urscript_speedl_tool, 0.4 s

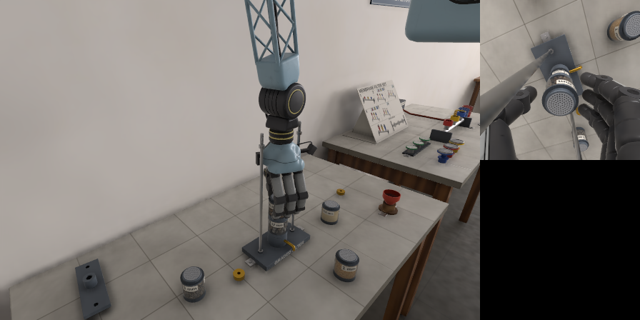R 99 413 626, 2 100 0, 28 -1 -96, 75, tips 0 -51 176, 30 40 178, 0 48 178, -30 45 178. Base. Camera 568, -1 42 91, 100 2 0

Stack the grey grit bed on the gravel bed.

speedl(in_tool([0.000, 0.000, -0.028, 0.00, 0.00, 0.00]), a=5)
rq_move(139)
set_thumb([0.000, 0.009, 0.000])
set_index([0.000, 0.000, 0.000])
set_middle([0.000, -0.008, 0.000])
set_ring([0.000, 0.000, 0.000])
set_base([0.000, 0.000, 0.000])
